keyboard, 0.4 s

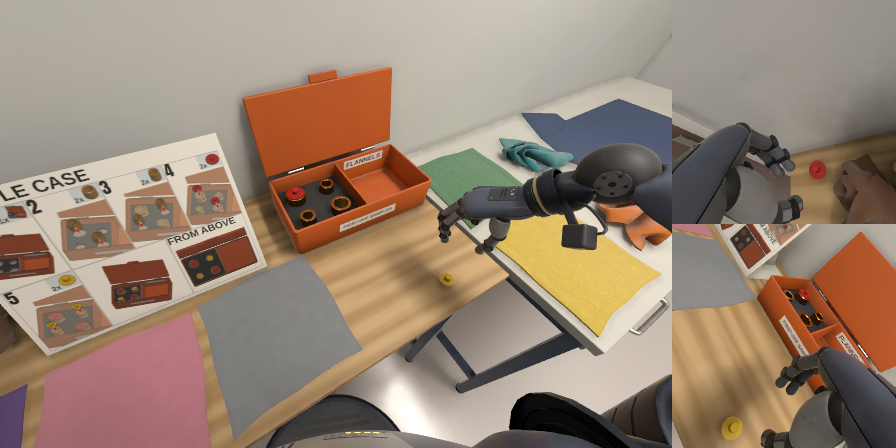R 241 400 293, 0 100 1, -85 0 52, 47, tips 15 16 125, 24 78 126, 6 78 126, -10 40 66, -21 39 60. L -731 328 127, 1 100 0, 78 -1 -63, 26, tips 15 -26 124, 24 -67 126, 7 -68 126, -10 -40 66, -22 -39 60. Base. Head -8 50. Camera 1384, 0 77 64, 100 0 0

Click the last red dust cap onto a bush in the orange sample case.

R> x1 L> a46 f49 w23 q1
